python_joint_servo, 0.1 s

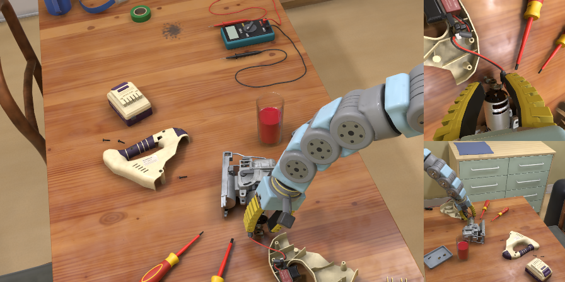R joints 54 33 -14 -10 21 -13 53, 754 -371 43, 37 0 -93, 93 -3 37, 35. Torso joints 286. Camera 930 252 1084, -9 -64 -76, -97 23 -7
arm.servo_j([0.941, 0.569, -0.253, -0.178, 0.359, -0.219, 0.922])
arm.gripper.move(0.035)
torso.move(0.286)

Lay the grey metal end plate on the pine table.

arm.servo_j([0.919, 0.558, -0.235, -0.168, 0.327, -0.221, 0.931])
arm.gripper.move(0.034)
